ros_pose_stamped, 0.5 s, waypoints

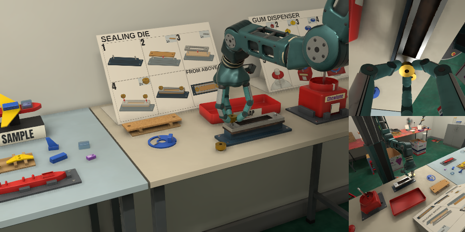R 496 -133 73, -6 4 -100, -81 59 7, 23, tips 0 -20 152, 17 10 152, -17 10 152. Base. Camera -109 801 517, 61 -70 -37, -76 -65 -4
pose: {position: {x: 0.4955, y: -0.1334, z: 0.0735}, orientation: {x: 0.454, y: -0.890, z: -0.033, w: 0.017}}
gripper: {position: 0.0229}
thumb: {thumb_x: 0.0000, thumb_y: -0.0203, thumb_z: 0.1521}
index: {index_x: 0.0171, index_y: 0.0099, index_z: 0.1522}
middle: {middle_x: -0.0167, middle_y: 0.0096, middle_z: 0.1521}
base: {forward: 0.0000, left: 0.0000, turn_left: 0.000}

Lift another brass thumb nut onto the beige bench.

pose: {position: {x: 0.5222, y: -0.0279, z: 0.2208}, orientation: {x: 0.456, y: -0.853, z: 0.134, w: -0.216}}
gripper: {position: 0.0087}
thumb: {thumb_x: 0.0000, thumb_y: -0.0028, thumb_z: 0.1437}
index: {index_x: -0.0029, index_y: -0.0041, index_z: 0.1402}
middle: {middle_x: 0.0023, middle_y: -0.0044, middle_z: 0.1401}
